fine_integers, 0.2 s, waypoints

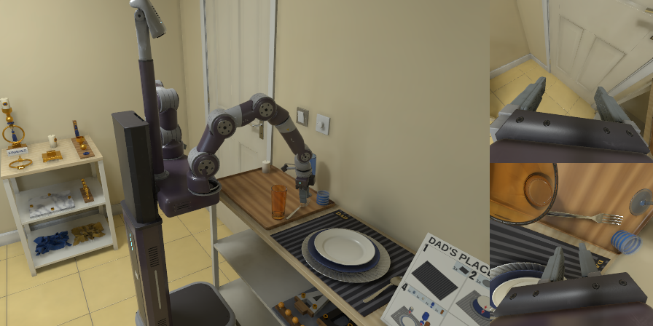R 489 -279 911, 15 4 -99, 79 60 14, 30. L 220 527 946, 73 45 -51, 55 -84 3, 94. Base. Camera -440 -1309 1674, 48 78 -40, 85 -52 0
48931,-27932,91135,13528,26993,1525,3006,21975,52675,94558,-24193,-7437,-13910,9400,0,0,0

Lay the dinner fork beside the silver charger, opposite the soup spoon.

49429,-26978,91172,17796,24953,1670,3006,21965,52659,94569,-24194,-7438,-13909,9400,5,-2,0
